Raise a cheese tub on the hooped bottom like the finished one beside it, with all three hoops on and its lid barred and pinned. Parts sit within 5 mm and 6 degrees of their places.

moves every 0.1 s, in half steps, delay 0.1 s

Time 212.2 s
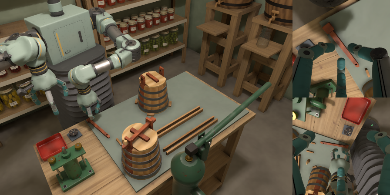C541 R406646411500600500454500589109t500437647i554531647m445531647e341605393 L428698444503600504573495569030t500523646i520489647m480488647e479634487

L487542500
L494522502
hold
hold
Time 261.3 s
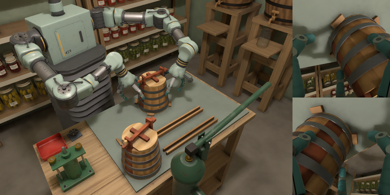C541 R483691477537592508439517577110t500437647i555532647m447534647e417643419 L529690486463593494472483405110t500564646i554468647m447466647e520618552

Rm496494500 Lt500500501
Rt500499499m495494500 Lm496506500
R504494502502498499500 Lt500499501
Rm495493500 Lm497506500
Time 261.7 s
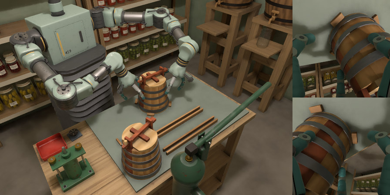C541 R483691477537593510439516577110t500437647i555532647m447533647e416643419 L529688486462592496472484405111t500564647i554468647m445467647e520617551

R504494502 Lt500498500
Rm495493500 Lm497506500
Lm498507500
Rm495493500 Lt500498500
Lt500497500
Rt500501501m495492500
R503494500 L492496499m498508500
R501494502500498497500m495492499 L494496499
R500496500t500501500 L496498498503502500500
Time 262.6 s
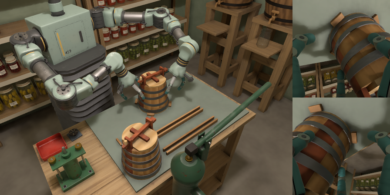C541 R483691478536593511438515577111t500436647i555532647m446533647e416643419 L529688487462592496472484405111t500564646i554468647m445467646e520617550

R500500500m495492499 L497502500t500496501
R500502500t500502500 L496504498m499508501
R500502500502500499500 L494504499
Rt500503500 Lm500508500
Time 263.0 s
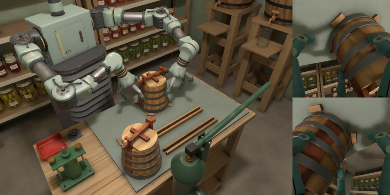C541 R483691478537592511438515577112t500436647i555532647m444531646e416644418 L530688486462592497471485405112t500564647i554468647m444468646e520617549

R503500500 Li500501500m501505500
R500500500 L496500501t500494500i495503500m506504500
R486500501t500503500m498493500 L509500508t500493500i492505500m509505501
R471498502 L521498514m508504501
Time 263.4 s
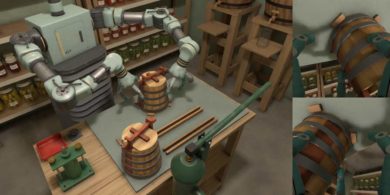C541 R483691478537592512438515577112t500436646i555532647m444531646e415644418 L530689486462592497471485405110t500564647i554469647m444468647e520617549

R470498504t500504501 L522498515t500496500i498501500m505503500
Rt500502501 Lt500504500i507496500m495497500
Rt500499500m503504501 Lm494497499
Rm504506501
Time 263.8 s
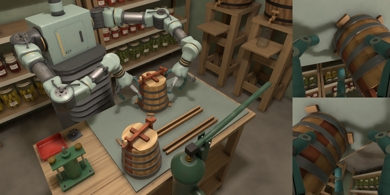C541 R480692478537592512438515577109t500439647i555532647m441525646e414645417 L533689488462592497471485405099t500559647i549472647m451471647e520617549

Rm503506501
Rt500499500m502503500
R496496498
R496494495498496501500 L497494505500496497500
R497488490497492502500 L496490508499490496500
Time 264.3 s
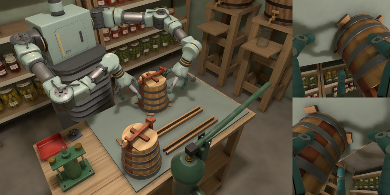C541 R479692478537592512438515577110t500437647i555532647m446531647e414644417 L533689488462592497471485405110t500563647i555469647m446469646e520617549

R498478481495482504500 L495482517499482493500
R502468473492474506500 L493476523500476490500
R505462468491468507500 L490470529501470489500
R511458466492464509500 L485466530500466487500
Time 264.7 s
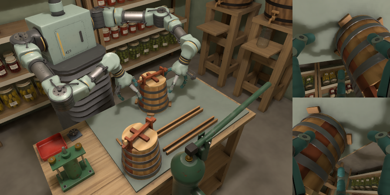C541 R479689475534593512431516571110t500437647i555532647m446531647e414639415 L533687490466594494479486403110t500563647i555469647m446469646e521615556

R517458466492464509500 L478466527500464487500
R519458469492466509500 L474468525498466488500
R518466478493472508500 L476472519498472491500
R515474483497478505500 L480478513498478494500
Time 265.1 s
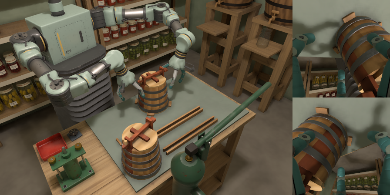C541 R482683470527595514419515556110t500437647i555532647m446531647e415631414 L531683494473596488496487401110t500563647i555469647m446469646e521613567

R508484491 L486486508
R503490495
hold
hold
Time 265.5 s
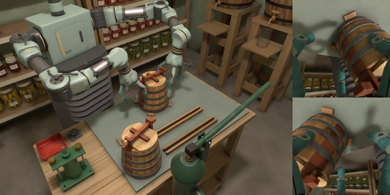C541 R484681469524596515414514550110t500437647i555532647m446531647e416629414 L529681496476596486503486401110t500563647i555469647m446469646e520612570

hold
R501498502 L493496498
R505498503 L489496496502500499500
R511498507498500501500 L483496491
R515496509 L478496489
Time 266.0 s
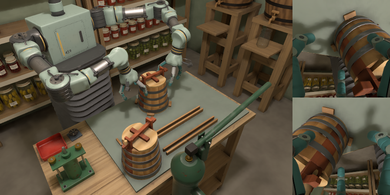C541 R484681469524596515414514550110t500437647i555532647m446531647e417629415 L529681495476596486503486401110t500563647i555469647m446469646e520612570

R516496510 L476496489
R516496510 L477496490
R513498510 L480498491
R511496507 L484496492
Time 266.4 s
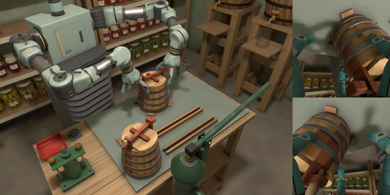C541 R487681470523596514414513550110t500437647i555532647m446531647e419628417 L526681494477596486503487401110t500563647i555469647m446469646e520612569

R507496505503500500500 L487496493501500502500
R504494505m498498500 L488494494502502503500
R502492506506498501500m497497500 L489492496505502503500
R502488506507498502500t500498500m497496500 L490490497507502505500t500501500m497503501
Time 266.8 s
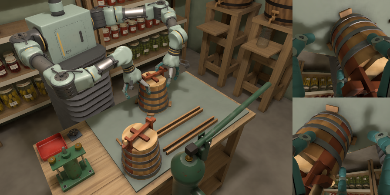C541 R488681470522596515414512550109t500438647i555532647m448535647e420628418 L526681493476596487504488401109t500562647i555469647m447466646e520612568

R501488504508498504500m496495500 L489488499509502505500
R501486504508498504500 L489488499508502507500m496504500
R501486504507498502500m496494500 L489488499507502505500m496505500
R501488504507498502500m495494500 L490490497507502505500
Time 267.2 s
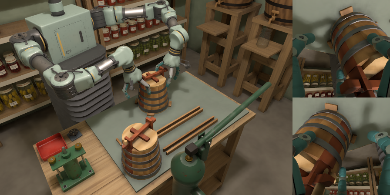C541 R488680470520596518414509551109t500438647i555532647m447534647e420628418 L525680493475596490505491400110t500563647i555469647m447466647e521611566

Rm495493500 Lm496505500
Lt500501499m496506499
R501494504t500498500m494493500 Lm495506499
hold
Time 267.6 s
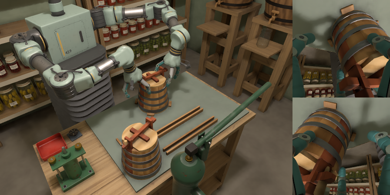C541 R488679470519596520414506551110t500437647i555532647m447533647e420628418 L526679493473596493505494400110t500563647i555469647m447466647e521610564

Rt500499499m494493499 Lm495507500
Rm495493499 Lm495507500
Rm495492499 Lt500500501
Lm495507500
